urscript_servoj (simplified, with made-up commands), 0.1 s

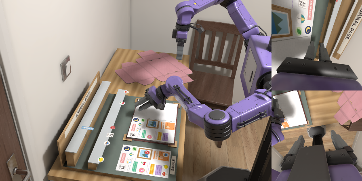R joints 143 24 58 96 105 100 -156, 459 -80 285, 0 0 -100, 0 -100 0, 94. L joints 79 43 90 107 8 80 144, 624 135 84, 76 1 -65, 65 0 76, 19. Torso joints 726. Base. Camera 455 1256 919, 14 -82 -55, -98 -18 2
right: servoj([2.4933, 0.4198, 1.0123, 1.6682, 1.8412, 1.7518, -2.7262])
right: rq_move(0)
left: servoj([1.3727, 0.7500, 1.5632, 1.8707, 0.1471, 1.4028, 2.5217])
left: rq_move(203)
set_torso([0.726])
set_base([0.000, 0.000, 0.0000])

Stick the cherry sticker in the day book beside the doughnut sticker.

left: servoj([1.2850, 0.6149, 1.5173, 1.7310, -0.2305, 1.3167, 2.7526])
